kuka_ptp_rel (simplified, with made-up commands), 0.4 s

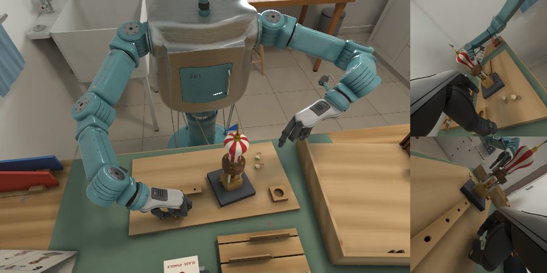R joints 86 30 -58 57 103 -74 -75, 667 -163 25, 17 14 -98, -1 99 14, 3, tips 17 33 106, 18 58 108, 7 44 67. L joints 87 60 -58 104 110 -62 -32, 543 189 133, 9 -24 -97, -33 91 -26, 50, tips 15 -2 125, 15 -91 126, 6 -44 74. Torso joints 159. Base. Camera 942 -124 668, -64 10 -76, 16 99 -1

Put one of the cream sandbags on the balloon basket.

R: PTP_REL {A1 -1.99, A2 7.24, A3 -1.33, A4 15.61, A5 -0.81, A6 7.34, A7 5.90}
R: GRIP(0.5)
L: GRIP(49.8)
